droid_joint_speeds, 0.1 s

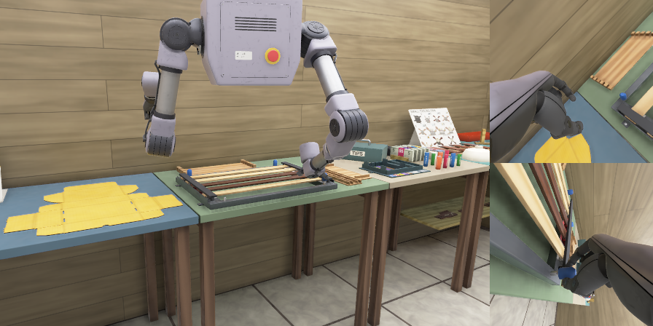R joints -45 7 103 -81 -36 58, 227 -387 65, 12 -69 -71, 98 -2 19, 7, tips 15 31 124, 22 61 125, 5 45 63, -12 43 56, -28 41 51. L joints 1 11 134 9 -97 8, 429 299 259, 0 0 -100, -100 -1 0, 26, tips 15 -18 124, 23 -75 125, 5 -43 74, -11 -40 66, -27 -38 59. Torso joints 731. Base. Camera -1173 269 462, 95 -21 -22, -21 -98 0

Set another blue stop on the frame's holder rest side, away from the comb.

[0.07, 0.01, -0.20, -0.16, 0.02, 0.21, 1.00, 0.000, 0.000, 0.000, 0.000, 0.000, 0.000, 0.000, 0.000, 0.000, 0.000, 0.000, 0.000, 0.000, 0.000, 0.000, 0.00, 0.01, 0.00, 0.01, 0.00, 0.01, 0.73, 0.000, 0.000, 0.000, 0.000, 0.000, 0.000, 0.000, 0.000, 0.000, 0.000, 0.000, 0.000, 0.000, 0.000, 0.000, 0.000, 0.000, 0.000, 0.00]
